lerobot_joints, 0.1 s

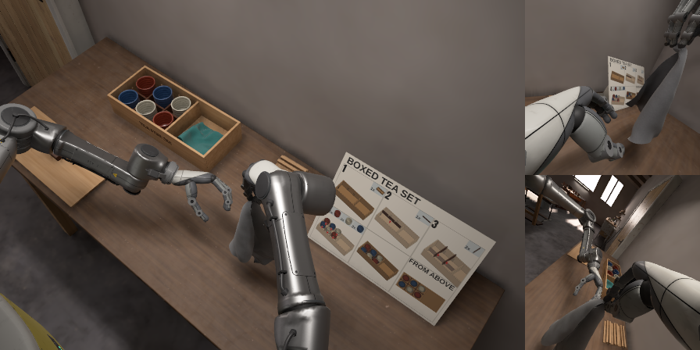R joints 102 70 -83 98 142 -52 -42, 637 -148 363, 3 21 -98, 16 96 21, 0, tips 18 47 133, 26 58 136, 6 57 134, -11 53 131. L joints 68 55 -90 106 16 0 125, 621 -9 164, -25 -78 -57, -93 36 -8, 48, tips 13 -19 134, 25 -83 136, 6 -83 136, -11 -83 131. Torso joints 697. Base. Camera 224 -554 1300, 41 38 -83, 66 -75 -2
{"right_j1.pos": 102.0, "right_j2.pos": 70.2, "right_j3.pos": -83.0, "right_j4.pos": 98.1, "right_j5.pos": 141.8, "right_j6.pos": -52.0, "right_j7.pos": -42.2, "right_grip.pos": 0, "right_thumb_x.pos": 18.0, "right_thumb_y.pos": 46.8, "right_thumb_z.pos": 132.9, "right_index_x.pos": 26.0, "right_index_y.pos": 57.9, "right_index_z.pos": 135.5, "right_middle_x.pos": 5.8, "right_middle_y.pos": 57.0, "right_middle_z.pos": 134.1, "right_ring_x.pos": -11.4, "right_ring_y.pos": 53.1, "right_ring_z.pos": 131.2, "left_j1.pos": 68.4, "left_j2.pos": 55.2, "left_j3.pos": -89.7, "left_j4.pos": 105.7, "left_j5.pos": 15.5, "left_j6.pos": -0.5, "left_j7.pos": 124.8, "left_grip.pos": 46, "left_thumb_x.pos": 13.3, "left_thumb_y.pos": -18.5, "left_thumb_z.pos": 134.3, "left_index_x.pos": 24.8, "left_index_y.pos": -82.5, "left_index_z.pos": 135.6, "left_middle_x.pos": 6.4, "left_middle_y.pos": -82.8, "left_middle_z.pos": 135.6, "left_ring_x.pos": -11.1, "left_ring_y.pos": -83.2, "left_ring_z.pos": 131.3, "t1.pos": 697.4, "forward.pos": 0.0, "left.pos": 0.0, "turn_left.pos": 0.0}

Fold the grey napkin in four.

{"right_j1.pos": 102.0, "right_j2.pos": 70.2, "right_j3.pos": -83.0, "right_j4.pos": 98.1, "right_j5.pos": 141.8, "right_j6.pos": -52.0, "right_j7.pos": -42.2, "right_grip.pos": 1, "right_thumb_x.pos": 18.9, "right_thumb_y.pos": 57.3, "right_thumb_z.pos": 129.3, "right_index_x.pos": 23.6, "right_index_y.pos": 48.8, "right_index_z.pos": 131.9, "right_middle_x.pos": 5.8, "right_middle_y.pos": 55.2, "right_middle_z.pos": 133.2, "right_ring_x.pos": -11.4, "right_ring_y.pos": 53.0, "right_ring_z.pos": 131.2, "left_j1.pos": 68.4, "left_j2.pos": 55.0, "left_j3.pos": -89.5, "left_j4.pos": 105.7, "left_j5.pos": 15.6, "left_j6.pos": -0.9, "left_j7.pos": 124.9, "left_grip.pos": 43, "left_thumb_x.pos": 13.2, "left_thumb_y.pos": -19.5, "left_thumb_z.pos": 134.3, "left_index_x.pos": 24.8, "left_index_y.pos": -81.5, "left_index_z.pos": 135.6, "left_middle_x.pos": 6.4, "left_middle_y.pos": -81.8, "left_middle_z.pos": 135.6, "left_ring_x.pos": -11.1, "left_ring_y.pos": -80.2, "left_ring_z.pos": 131.3, "t1.pos": 697.4, "forward.pos": -0.2, "left.pos": -0.1, "turn_left.pos": 0.0}
